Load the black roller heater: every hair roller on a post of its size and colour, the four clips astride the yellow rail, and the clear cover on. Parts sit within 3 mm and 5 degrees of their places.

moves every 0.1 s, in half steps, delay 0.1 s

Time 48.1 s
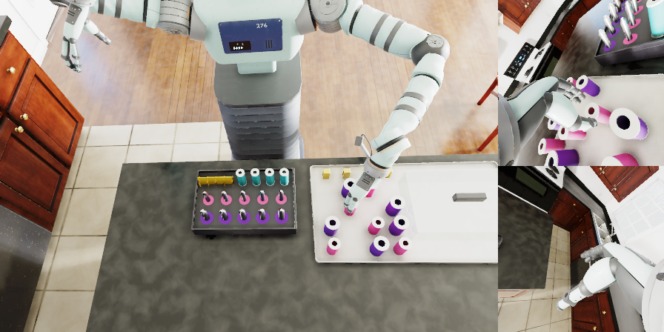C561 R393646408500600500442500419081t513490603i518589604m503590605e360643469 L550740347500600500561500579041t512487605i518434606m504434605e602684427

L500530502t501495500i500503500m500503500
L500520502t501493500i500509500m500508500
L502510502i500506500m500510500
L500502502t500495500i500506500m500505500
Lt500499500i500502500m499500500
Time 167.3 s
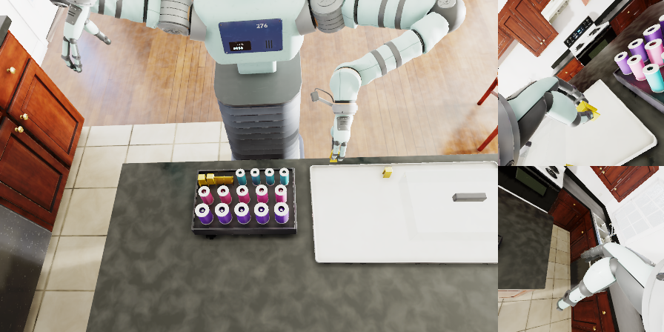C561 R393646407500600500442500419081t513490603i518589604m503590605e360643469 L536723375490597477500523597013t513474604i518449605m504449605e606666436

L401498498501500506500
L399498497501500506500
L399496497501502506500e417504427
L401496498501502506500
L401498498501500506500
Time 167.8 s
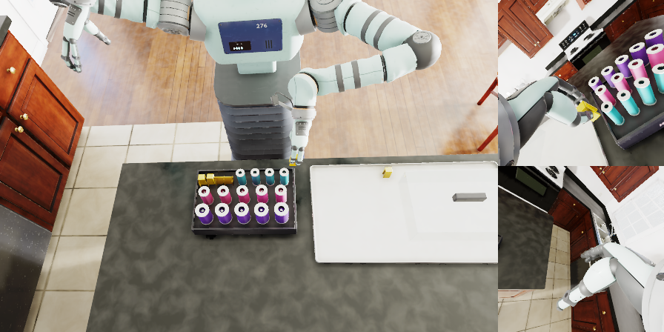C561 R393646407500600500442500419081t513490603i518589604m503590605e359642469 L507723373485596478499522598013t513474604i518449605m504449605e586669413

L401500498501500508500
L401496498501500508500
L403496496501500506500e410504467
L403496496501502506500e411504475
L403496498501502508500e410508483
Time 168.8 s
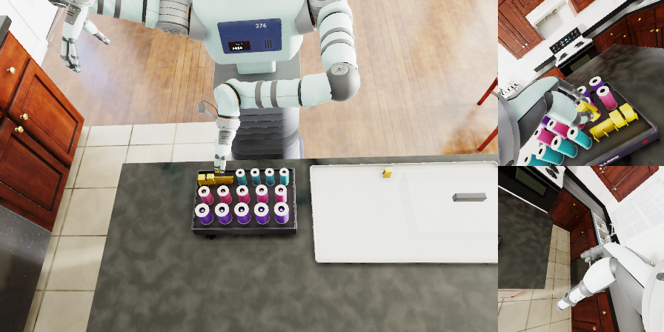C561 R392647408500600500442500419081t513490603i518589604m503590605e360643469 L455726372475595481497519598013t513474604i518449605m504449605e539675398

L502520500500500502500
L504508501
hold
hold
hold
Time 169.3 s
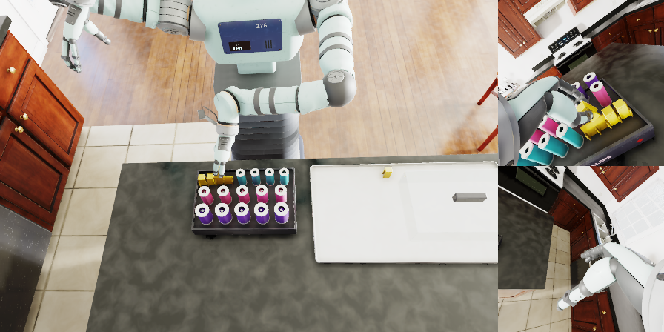C561 R392646407500600500442500419081t513490603i518589604m503590605e360643469 L454731371474595481497519598013t513474604i518449605m504449605e538679398

hold
hold
hold
L506496503
hold
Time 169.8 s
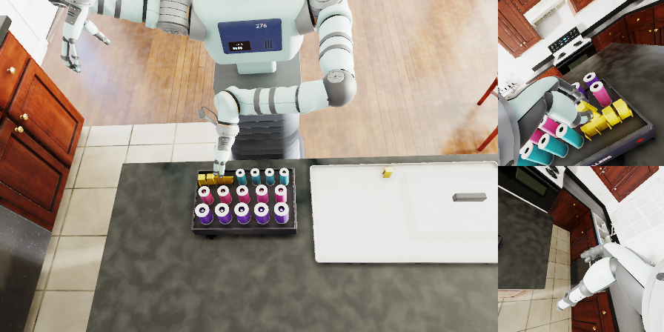C561 R392647407500600500442500419081t513490603i518589604m503590605e360643469 L454731371474595481497519598013t513474604i518449605m504449605e538679397

hold
hold
L500508498505500497500
L499520496507502495500
L498522498
L498520502
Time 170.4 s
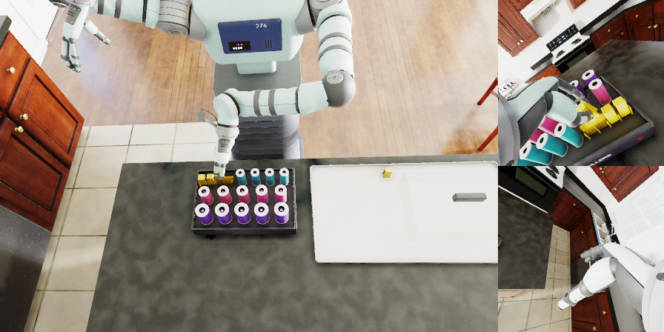C561 R392646408500600500442500419081t513490603i518589604m503590605e360643469 L454734371476596484498516599013t513474604i518449605m504449605e538680397

L501514504
L508506503
L510504502
L508506501500500498500
L498510502501500484500
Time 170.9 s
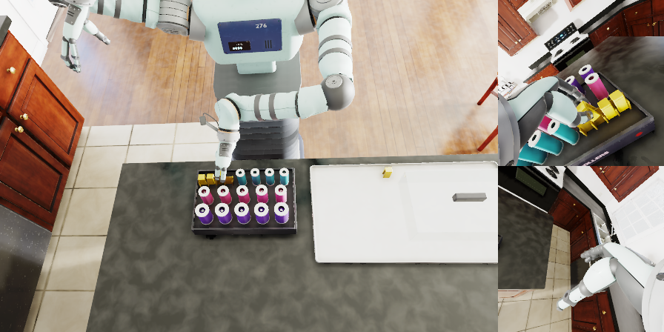C561 R392647408500600500442500419081t513490603i518589604m503590605e360643469 L454738371476596484498516599013t513474604i518449605m504449605e538683398

L489512502499500469500
L485514504497500467500
L487514504499500471500
L495506503501500482500
hold
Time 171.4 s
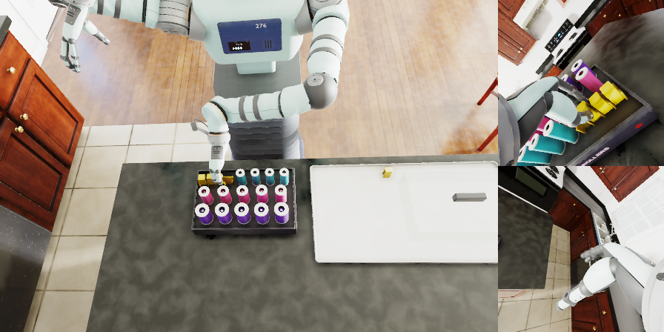C561 R392647407500600500442500419081t513490603i518589604m503590605e360643469 L452742371499599483502517599013t513474604i518449605m504449605e526682399

hold
hold
Lt501491497i500505498m500503499
Lt500497499i500502499m500501499
Lt500501500i500499500m500499500
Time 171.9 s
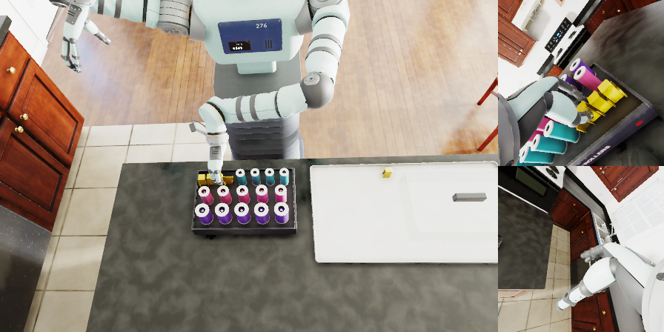C561 R393646407500600500442500419081t513490603i518589604m503590605e360643469 L453743371501599484503516599013t513475604i518449605m504449605e525682399

Lt500501500i500499500m500499500
Lt500501500i500498500m500498500
Lt500502500i500497500m500497500
Lt500503500m500497500
Lt500502500i500497500m500497500
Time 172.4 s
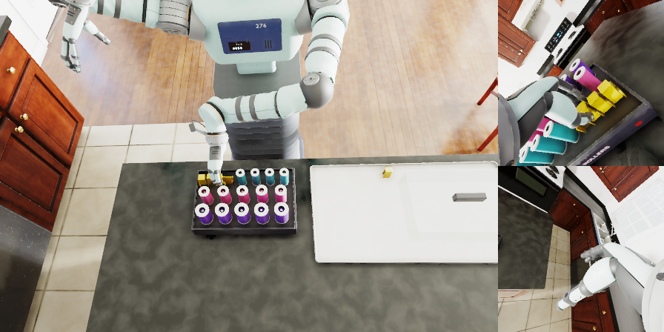C561 R392647407500600500442500419081t513490603i518589604m503590605e360643469 L452743371501599484503516599018t513477604i518447605m504447605e525682399

L502492502
L502468502m500498500
L504440501i500499500
L512436502e510454500
L524444504t500502500i500497500m500498500e518458499
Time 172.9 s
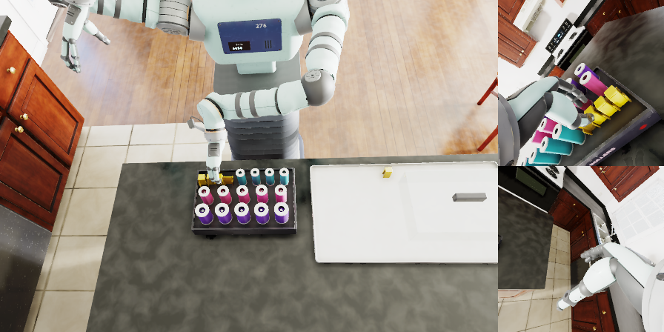C561 R392647407500600500442500419081t513490603i518589604m503590605e360643469 L452736371501599484503516599023t513479604i518444605m504443605e526678399

L554462505498500500500
L584480506
L600492506498498502500
L607496506
L606498507
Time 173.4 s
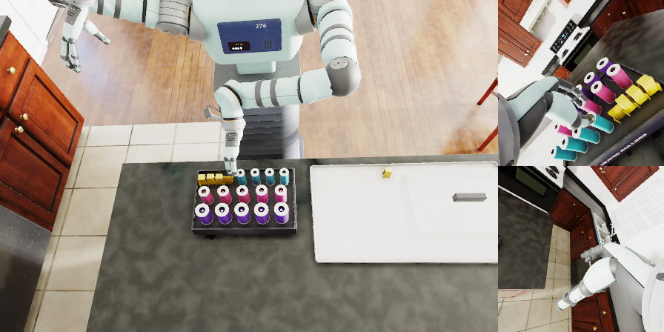C561 R392647407500600500442500419081t513490603i518589604m503590605e360643469 L469728371501598482502518598027t513480604i518441605m504441605e542670398

L606498507498500500500
L606500507
L606500507
L606500507498500498500
L606500507
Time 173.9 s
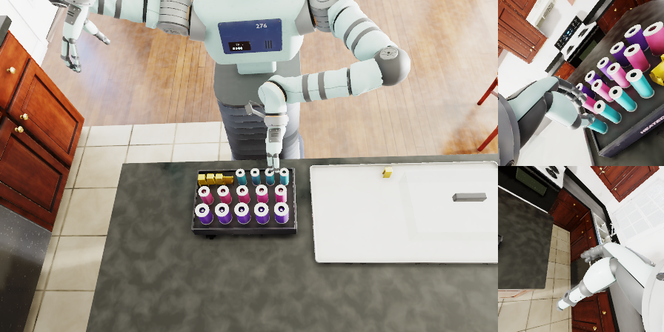C561 R392647408500600500442500419081t513490603i518589604m503590605e360643469 L498727373500598480502520598027t513480604i518441605m504441605e571669404

L606498507498498500500
L604498507
L604498507498500500500e585490585
L604498507e576488592
L602498507498500500500e567490596
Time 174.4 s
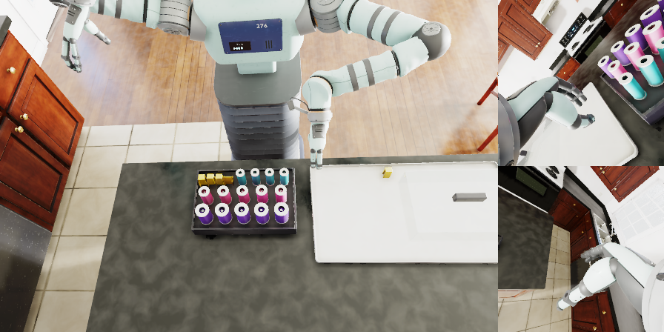C561 R393646407500600500442500419081t513490603i518589604m503590605e360643469 L528728374500598478502522598027t513480604i518441605m504441605e598669424

L603498505e553486596
L604500507e541484596
L604498507498498500500e535484597
L603500505496500501500e522482589
L600506506
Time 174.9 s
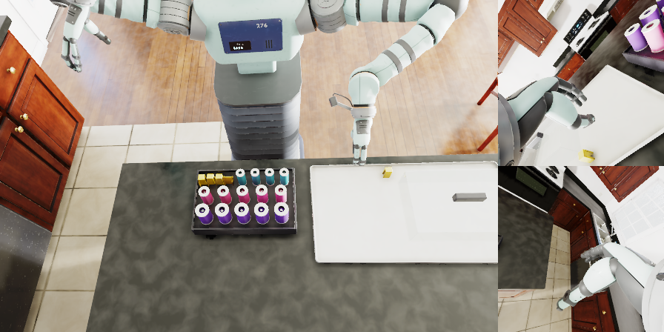C561 R393646408500600500442500419081t513490603i518589604m503590605e360643469 L557728375500597477502523597027t513480604i518441605m504441605e613665451

L594516507
L582526506498498500500
L556540503
L532552503
L514556502
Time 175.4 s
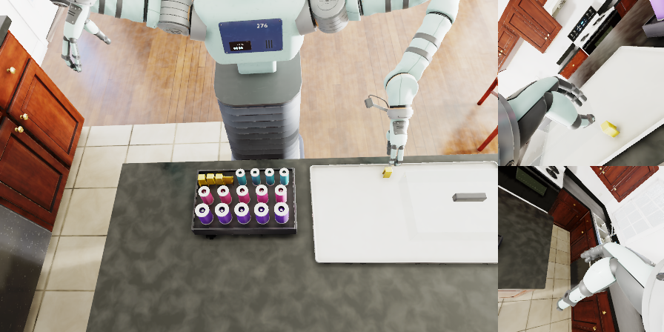C561 R393646408500600500442500419081t513490603i518589604m503590605e360643469 L580735376499597474502526597027t513480604i518441605m504441605e615663465

L502550502498500500500
L498528502
hold
hold
hold
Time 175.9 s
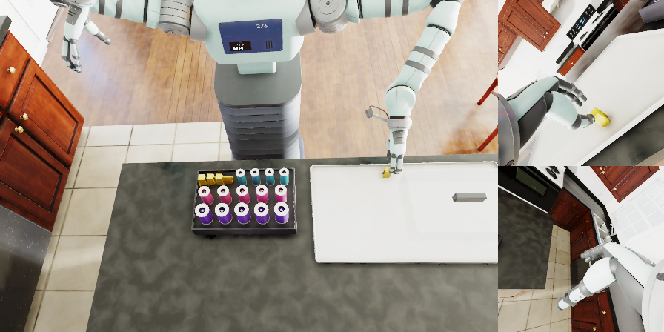C561 R393646407500600500442500419081t513490603i518589604m503590605e360643469 L582746375499596474502526596027t513480604i518441605m504441605e615667461

hold
hold
L498498502
L496498501
hold
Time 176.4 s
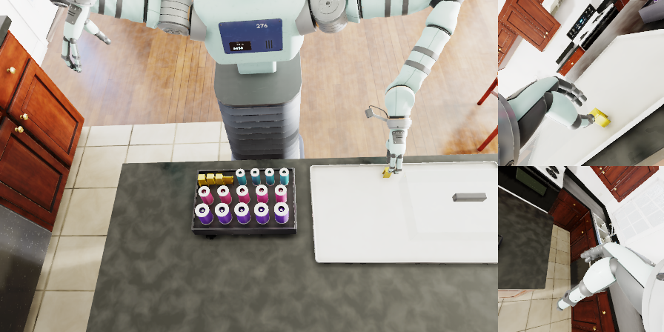C561 R393646407500600500442500419081t513490603i518589604m503590605e360643469 L582746375500596474502526596027t513480604i518441605m504441605e615667461

hold
hold
L500510502
L499524504502500502500
L500528502
L498528502500500500500t500498500i499502500m500503500
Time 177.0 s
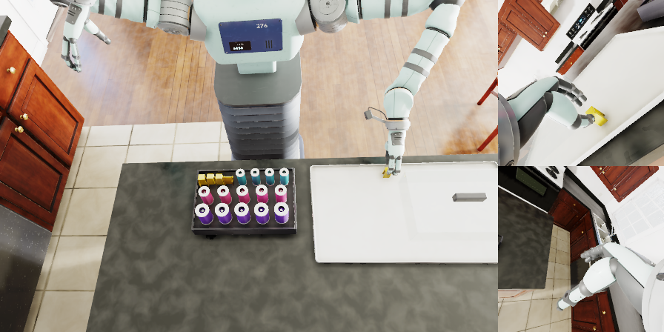C561 R393646408500600500442500419081t513490603i518589604m503590605e360643469 L581748376499597474502526597027t513480604i518441605m504441605e615668459

L500518502t500496500i499507500m500505500
L500508502i500505500m500505500
Lt500496500i500504500m500505500
Li500504500m500505500
L500498502t500497500
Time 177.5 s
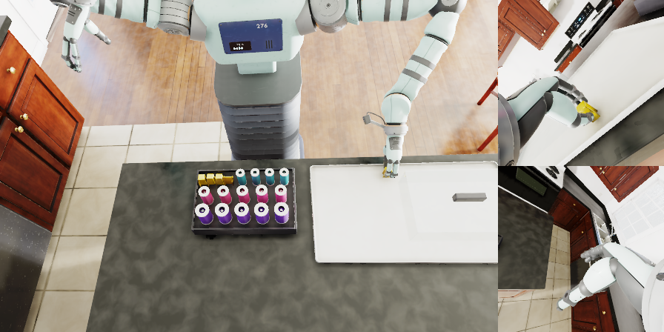C561 R393646407500600500442500419081t513490603i518589604m503590605e360643469 L581753375499597474502526597018t513477604i518446605m504447605e615671457

Lt500499500i500501500m500501500
L500492502t500494499i500502499m500501499
L500464502t501489497i500506498m500503498
L498432502t501487496i500507497m500504498
L493410503500500502500t501487496i500508497m500505498
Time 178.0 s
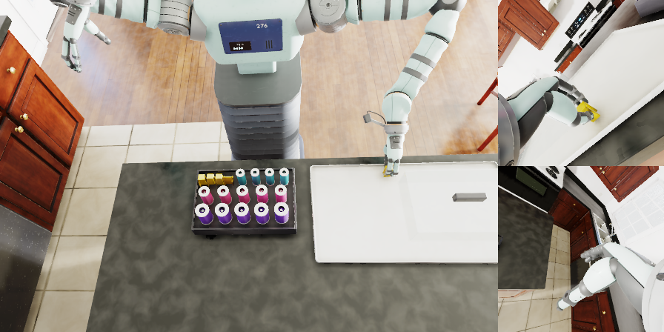C561 R393646407500600500442500419081t513490603i518589604m503590605e360643469 L581750375499597474502526597014t513475604i518448605m504449605e615669458

L485402504501500504500
L471410501501500506500
L458428499501500506500
L442448496501500504500
L428466496501500504500
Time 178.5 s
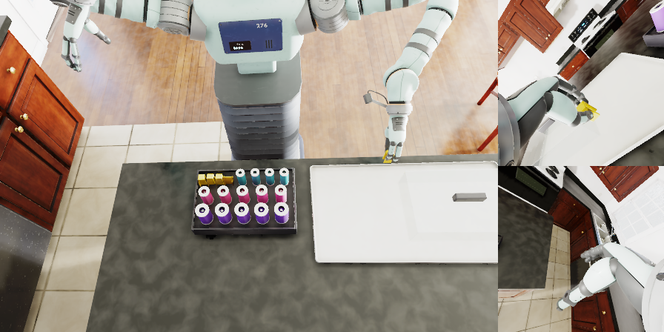C561 R393646408500600500442500419081t513490603i518589604m503590605e360643469 L575727376495597475501525597013t513474604i518449605m504449605e615662466

L413482498501500506500
L401492498501500506500
L395494497501502506500e478506413
L393496496501502506500e473506408
L393496496501500506500
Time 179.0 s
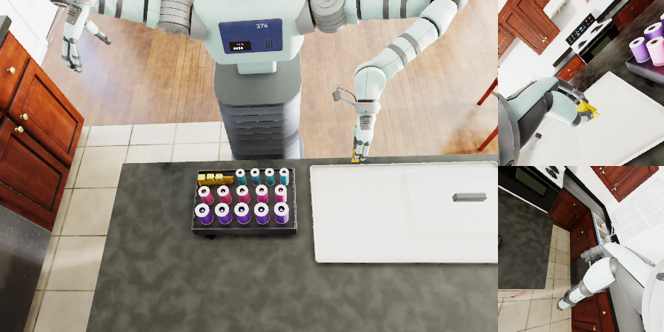C561 R393646407500600500442500419081t513490603i518589604m503590605e360643469 L550723374490597477500523597013t513474604i518449605m504449605e612664450

L393498496501500506500
L395498499501500506500
L395498499501500508500
L395496497501502508500e425506417
L395496497501502506500
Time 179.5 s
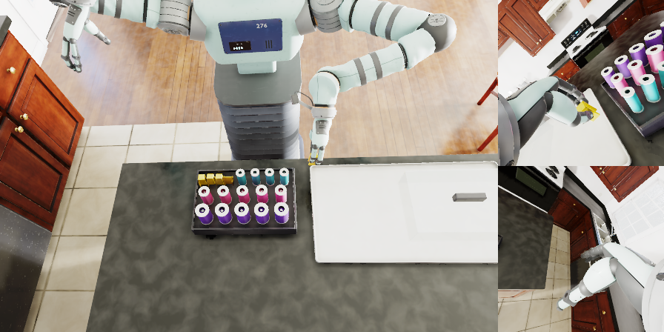C561 R393646407500600500442500419081t513490603i518589604m503590605e360643469 L520723373485596478499522598013t513474604i518449605m504449605e597668423

L395496497501500506500
L395498497501500506500
L395498499501500506500
L395496499501500508500e402502457
L397496497501500508500e406504466
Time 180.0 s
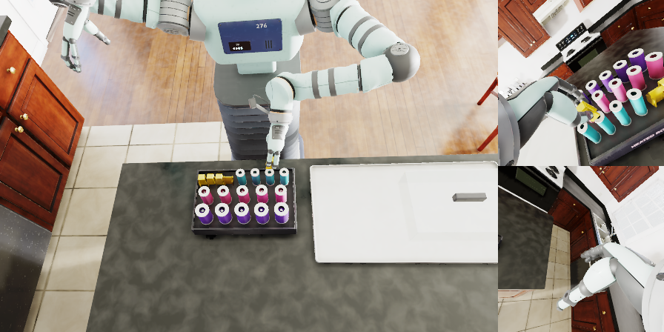C561 R392647407500600500442500419081t513490603i518589604m503590605e360643469 L490723372480596480498520598013t513474604i518449605m504449605e572670404

L399498497501502506500e405510474
L409504497501502506500
L425510498501500506500
L458526499
L486538500
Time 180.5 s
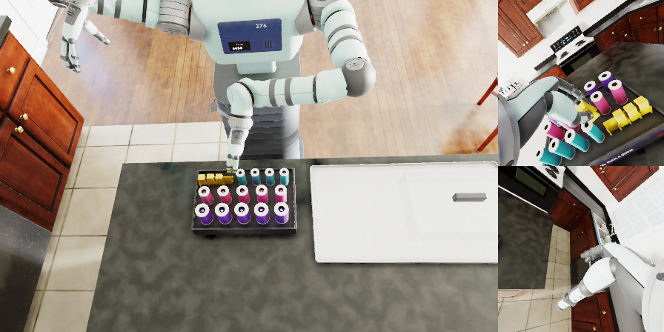C561 R392647407500600500442500419081t513490603i518589604m503590605e360643469 L463725371474595482497518598013t513474604i518449605m504449605e547672398

L500528502
L504512503
hold
hold
hold
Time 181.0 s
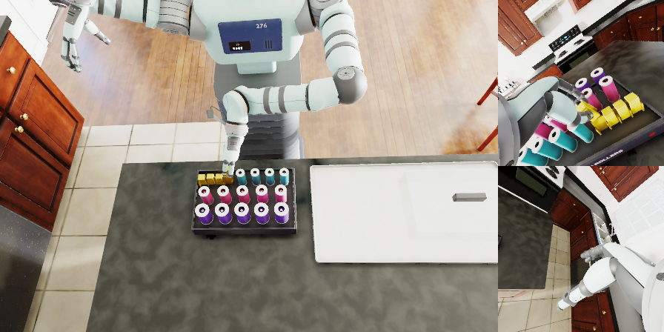C561 R392646407500600500442500419081t513490603i518589604m503590605e360643469 L460731371474595482497518598013t513474604i518449605m504449605e544677397

hold
hold
L506498503
hold
hold
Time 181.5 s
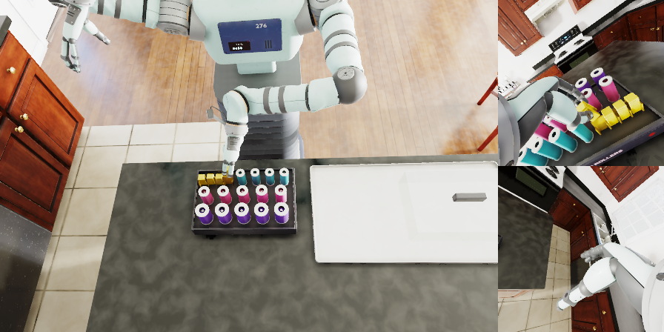C561 R392647407500600500442500419081t513490603i518589604m503590605e360643469 L461731371474595482497518598013t513474604i518449605m504449605e544677398

hold
L502508498502504498500
L501520496505508497500
L498522498505506497500
L498520502
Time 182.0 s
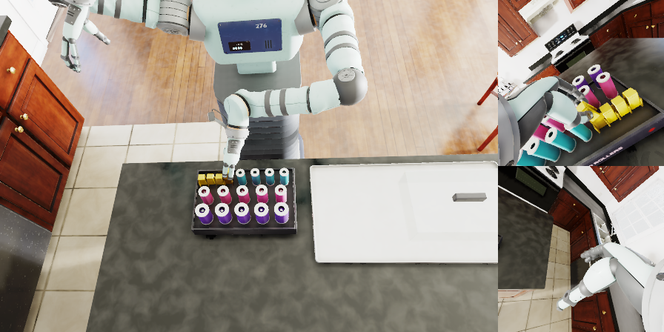C561 R392647408500600500442500419081t513490603i518589604m503590605e360643469 L460734370475596485500516599013t513474604i518449605m504449605e545679397

L501514504
L506506503
L508504501
L508506501500500498500
L500508502498500486500
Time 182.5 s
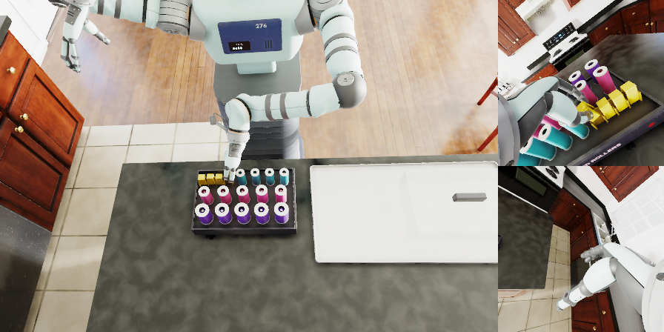C561 R392647408500600500442500419081t513490603i518589604m503590605e360643469 L461738370475596485501515599013t513474604i518449605m504449605e545682397

L489512502499500471500
L486516502500500465500
L487514504499500469500
L495506503499500482500
Le488492502
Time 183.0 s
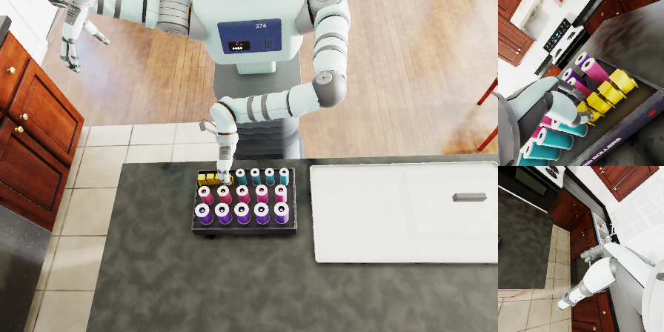C561 R392647407500600500442500419081t513490603i518589604m503590605e360643469 L459743371500599485505515599013t513474604i518449604m504449605e533680398

hold
hold
L502498502t501490497i499505499m500504499
Lt500497499i500502500m500501500
Lt500501500i500499500m500499500
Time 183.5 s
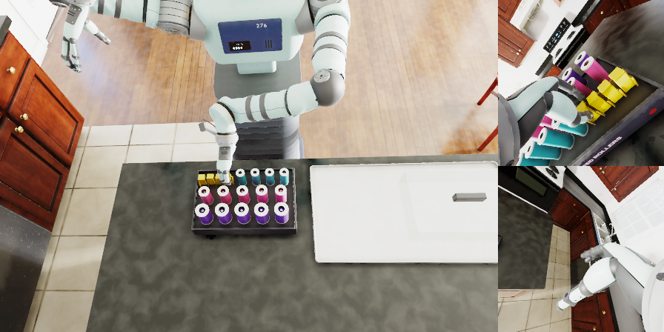C561 R392646408500600500442500419081t513490603i518589604m503590605e360643469 L459743371501599485505515599013t513474604i518449605m504449605e531679398

Lt500501500m500499500
Lt500502500i500498500m500498500
Lt500502500i500498500m500497500
hold
Li500498500m500497500
